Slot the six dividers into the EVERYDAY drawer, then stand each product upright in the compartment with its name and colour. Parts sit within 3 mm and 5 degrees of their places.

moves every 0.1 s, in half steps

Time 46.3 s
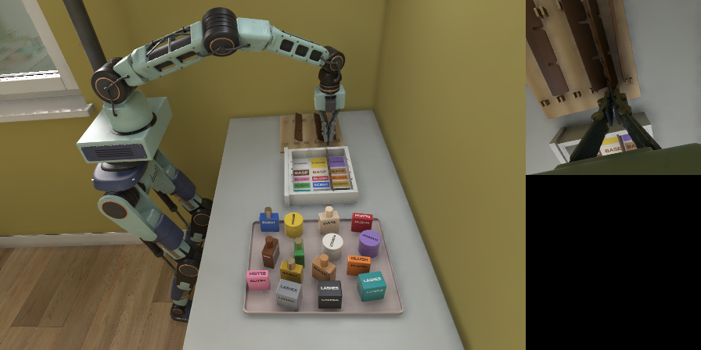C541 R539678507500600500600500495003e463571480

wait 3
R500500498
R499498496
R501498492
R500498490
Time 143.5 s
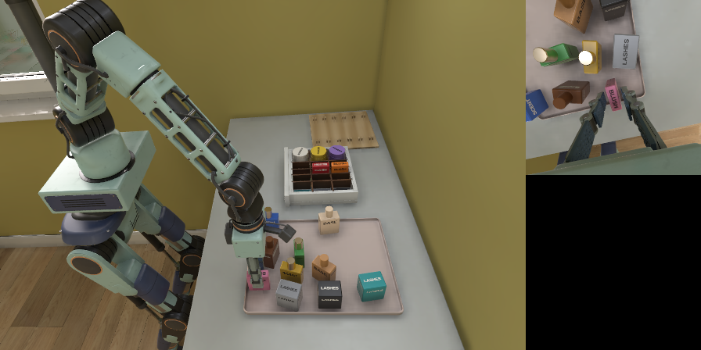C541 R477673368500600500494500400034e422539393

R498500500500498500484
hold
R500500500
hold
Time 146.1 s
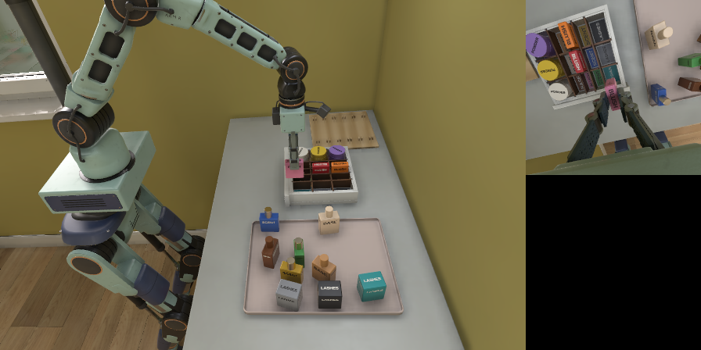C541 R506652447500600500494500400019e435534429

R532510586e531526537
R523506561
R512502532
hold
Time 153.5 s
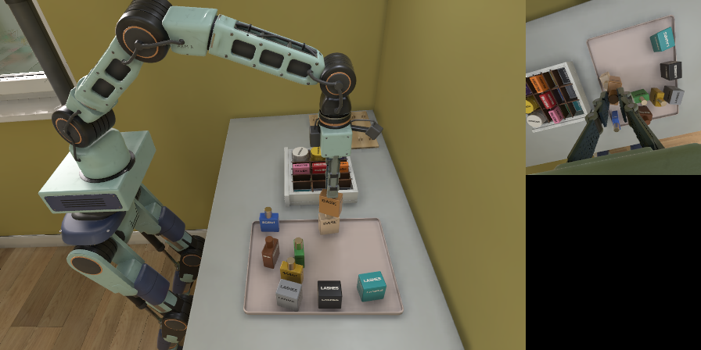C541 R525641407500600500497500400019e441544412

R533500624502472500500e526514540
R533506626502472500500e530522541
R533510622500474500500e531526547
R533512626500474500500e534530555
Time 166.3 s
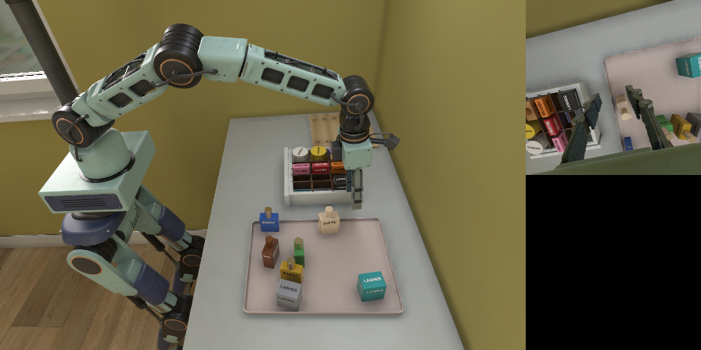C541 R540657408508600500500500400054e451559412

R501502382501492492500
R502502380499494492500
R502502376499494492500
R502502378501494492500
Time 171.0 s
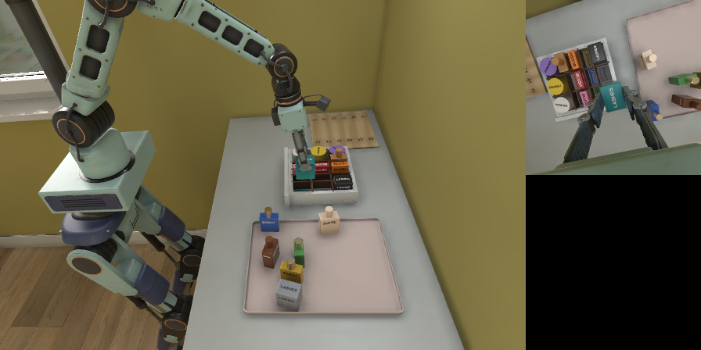C541 R511646440518598499495500400039e427528428

R487500531
R496500509
R502500500
hold
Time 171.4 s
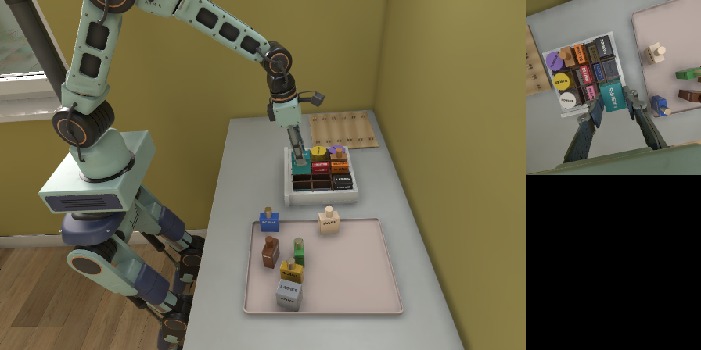C541 R509646444518598500494501400039e426527429

hold
hold
R500530500e517512493
R502560500
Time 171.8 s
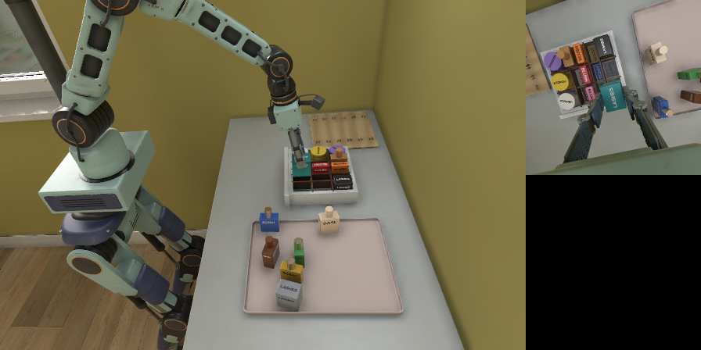C541 R509650444518598500494501400039e427528429

R502572500
R500566502
R498556500
R498546500
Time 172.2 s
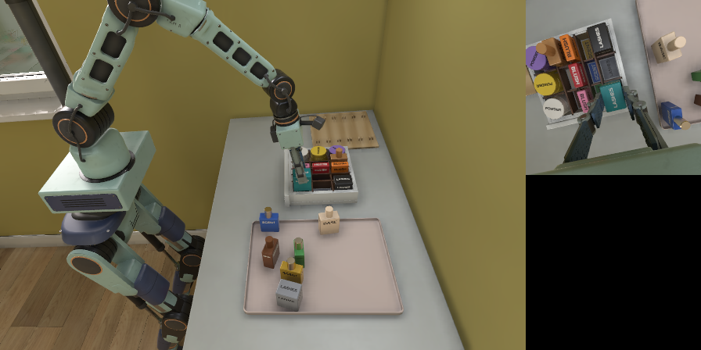C541 R509664444518598500494501400039e435534429

R500540498
R500534500
R500520502
hold
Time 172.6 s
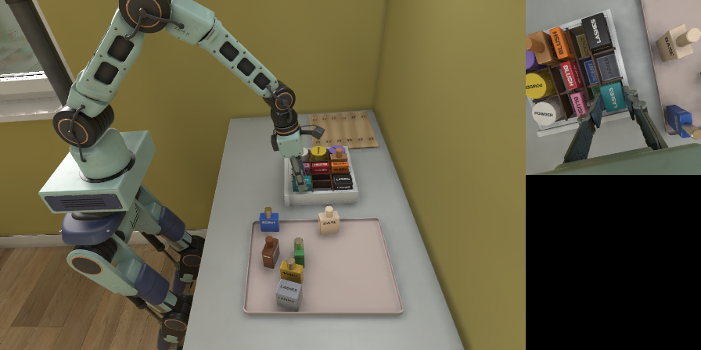C541 R510670444518598500494501400039e438537430

hold
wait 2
R500504498498500500500
R499508496498500500510
R502508498
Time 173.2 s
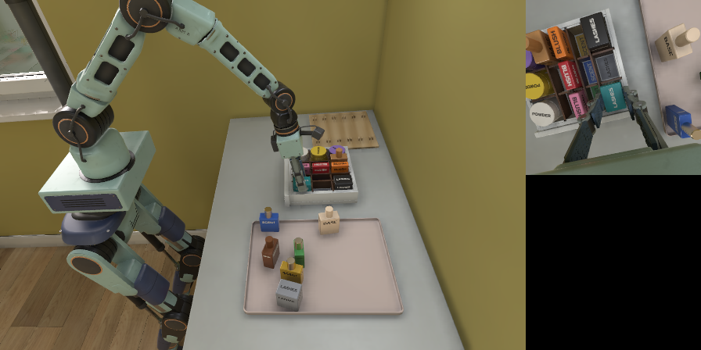C541 R509671443518598499494500400040e439537430

hold
hold
R498494502
R500474500
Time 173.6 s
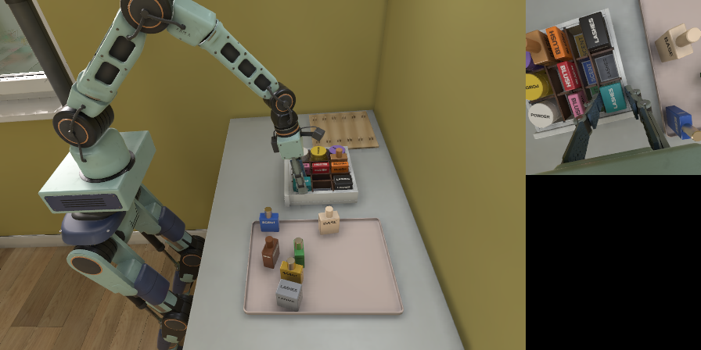C541 R510671443518598499494500400050e439537430

R503454493500500502500
R511444472501500506500
R523448447501500508484
R535464423500500512500
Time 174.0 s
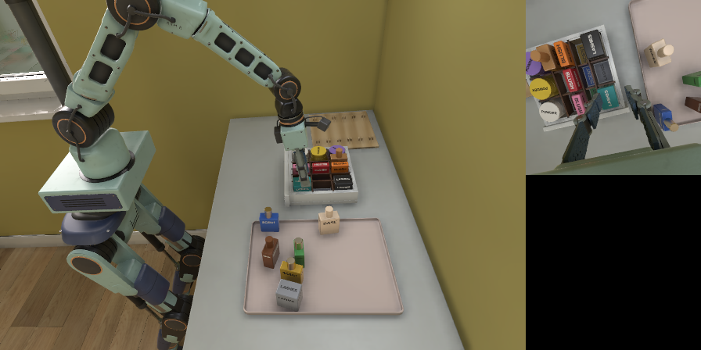C541 R512659437515599499494500400049e435534426

R542484407501500516500
R546498398501500516500
R543502401503500514500
R536502418502500510500e531554458
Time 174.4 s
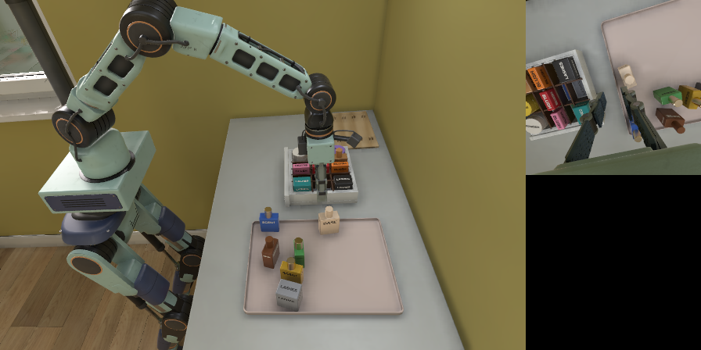C541 R522657416503600501494501400034e443545415

R524502445499500506500e519538472
R513502471
hold
hold
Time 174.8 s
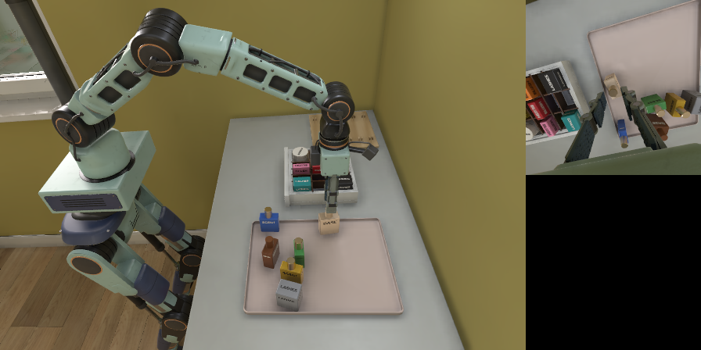C541 R525658408500600501494501400034e446551411

hold
R500518502
R498536502500500498500
R498540500
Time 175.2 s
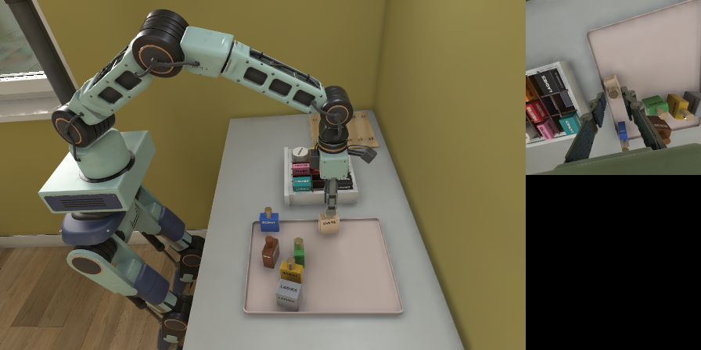C541 R525662408500600500494500400034e446552411

R500530500
R500516500
hold
hold
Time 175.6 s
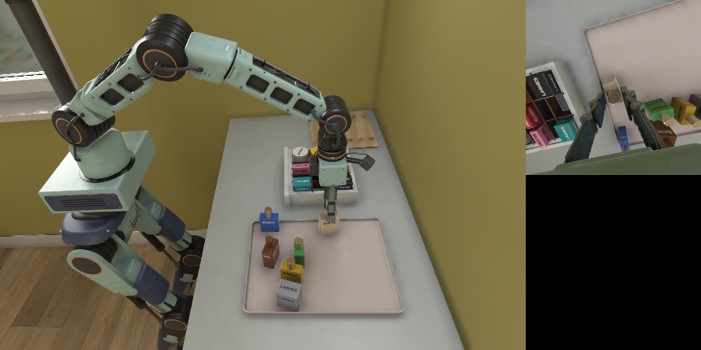C541 R525666408501600500494500400034e447553410

hold
R500500500498500500483
hold
hold
R500500500
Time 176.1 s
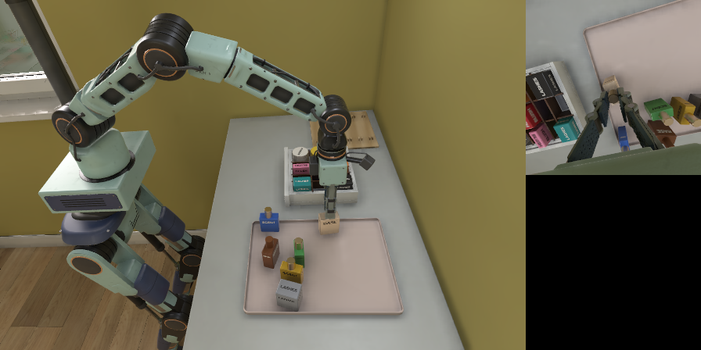C541 R525666408501600500494500400020e447553411

hold
hold
R500476502502500500495
R499448506
R499418518500504500500
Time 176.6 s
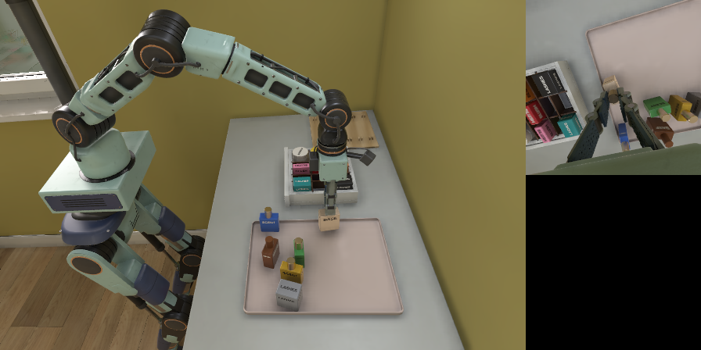C541 R525660409501600500494500400019e446551411

R501406538500506500500
R504410566500506500500
R502430587500506500500
R503452603500508500500
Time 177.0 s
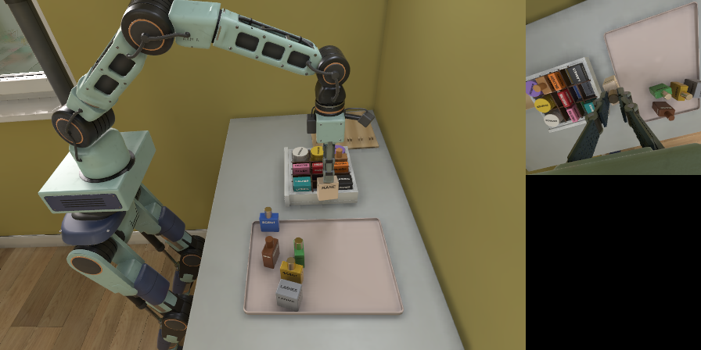C541 R525642422501600500490500401019e441542419

R502470611500508502500
R504488613500508502500
R505496615502508500500
R505500615502506500500e512510545
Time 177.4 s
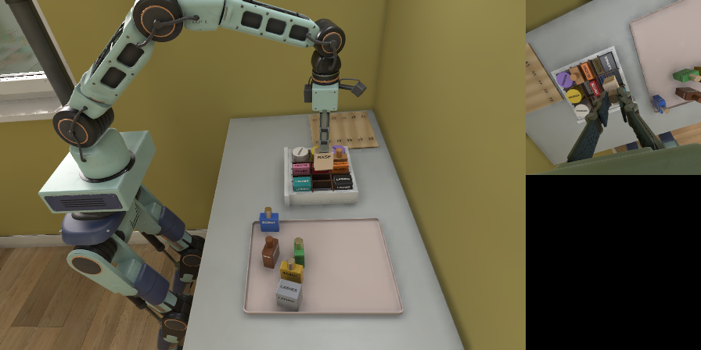C541 R526638448500600500483500401019e443541431

R503500607500504500500e514514542
R504502589500504500500
R501502563
R501500530
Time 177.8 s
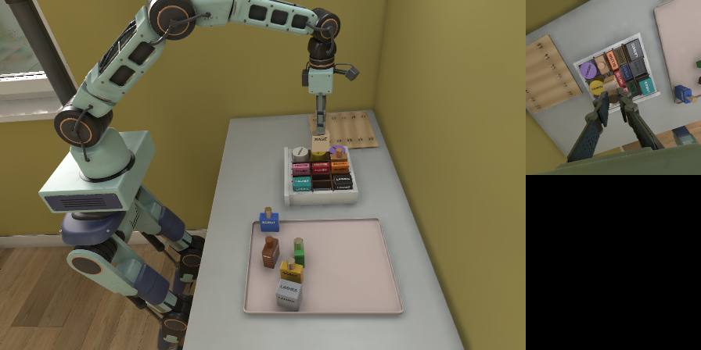C541 R526638467500600500480500402019e446545440

R501500508
hold
hold
R498530500
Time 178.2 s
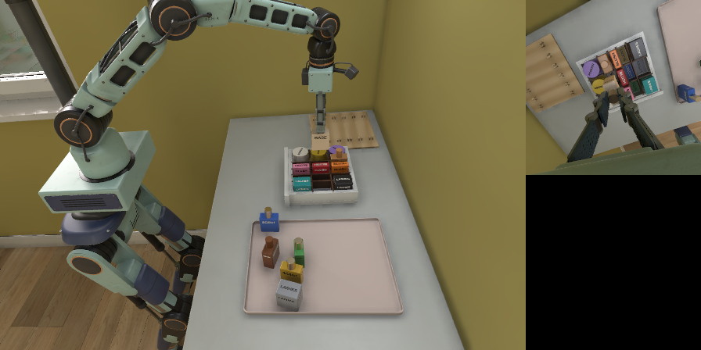C541 R526638468500600500481500402019e446545440

R498560500
R498572500
R500566500500500498500
R498556500
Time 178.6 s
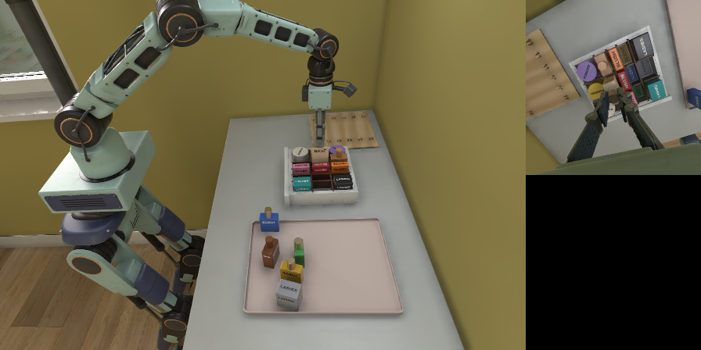C541 R526653468501600500480500402019e449549441

R500544500
R500540500
R500534500
R498520500
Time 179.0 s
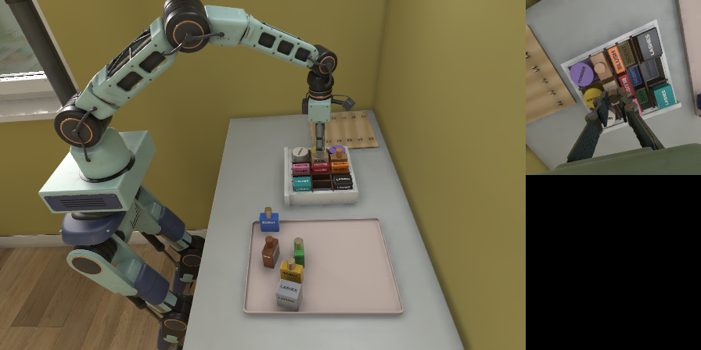C541 R526662468501600500480500402019e452553441

hold
hold
hold
R502502500
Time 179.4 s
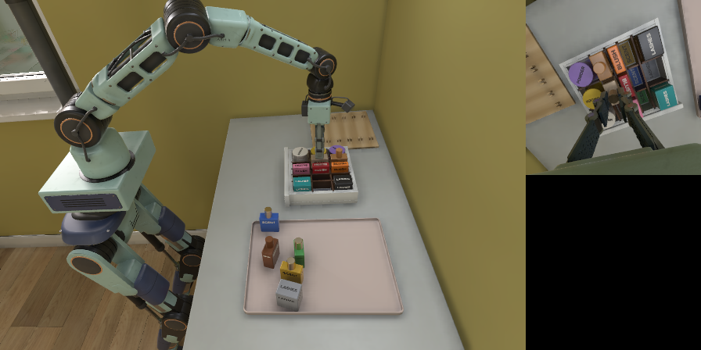C541 R526663468501600500480500402019e452553441

R502506500500502502510
hold
hold
hold
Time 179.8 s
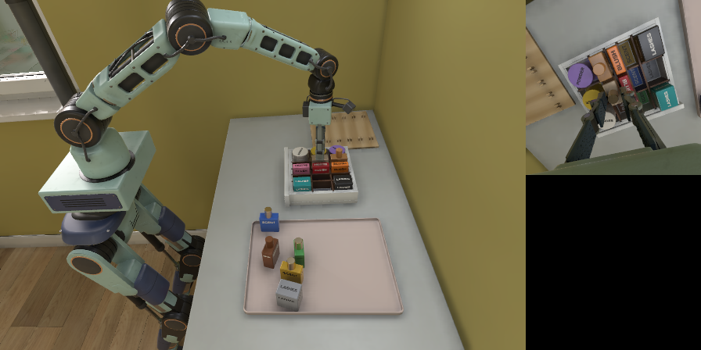C541 R526663468500600500480500402030e452554441

R500498500
R500476500
R497454492
R489454463
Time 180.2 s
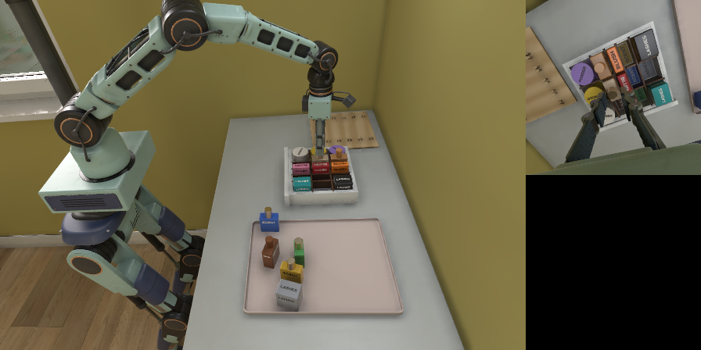C541 R526657467501600500480501402030e451551441

R479470431500502500505
R472488401
R463500385500504500500
R462506379e470474434
